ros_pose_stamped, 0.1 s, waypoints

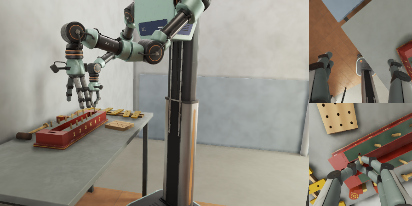R 254 -431 896, 6 7 -100, 96 25 8, 0, tips 0 -6 144, 12 9 147, -12 1 144. L 600 154 1055, 0 0 -100, 0 -100 0, 126, tips 0 75 145, 12 -74 147, -12 -74 147. Base. Camera 923 969 1222, -63 -75 -20, -77 64 2
right_pose: {position: {x: 0.2541, y: -0.4309, z: 0.8962}, orientation: {x: 0.609, y: 0.792, z: 0.047, w: 0.002}}
right_gripper: {position: 0.0000}
right_thumb: {thumb_x: 0.0000, thumb_y: -0.0060, thumb_z: 0.1444}
right_index: {index_x: 0.0115, index_y: 0.0092, index_z: 0.1467}
right_middle: {middle_x: -0.0115, middle_y: 0.0011, middle_z: 0.1440}
left_pose: {position: {x: 0.6004, y: 0.1541, z: 1.0549}, orientation: {x: -1.000, y: 0.000, z: 0.001, w: 0.000}}
left_gripper: {position: 0.1261}
left_thumb: {thumb_x: 0.0000, thumb_y: 0.0751, thumb_z: 0.1454}
left_index: {index_x: 0.0115, index_y: -0.0741, index_z: 0.1465}
left_middle: {middle_x: -0.0115, middle_y: -0.0741, middle_z: 0.1465}
base: {forward: 0.0000, left: 0.0000, turn_left: 0.000}

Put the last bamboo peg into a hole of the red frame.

right_pose: {position: {x: 0.2551, y: -0.4323, z: 0.8923}, orientation: {x: 0.609, y: 0.792, z: 0.046, w: 0.002}}
right_thumb: {thumb_x: 0.0000, thumb_y: 0.0067, thumb_z: 0.1378}
right_index: {index_x: 0.0115, index_y: -0.0068, index_z: 0.1397}
right_middle: {middle_x: -0.0115, middle_y: -0.0050, middle_z: 0.1409}
left_pose: {position: {x: 0.6004, y: 0.1542, z: 1.0551}, orientation: {x: -1.000, y: 0.000, z: 0.001, w: 0.000}}
base: {forward: -0.0003, left: 0.0002, turn_left: 0.000}
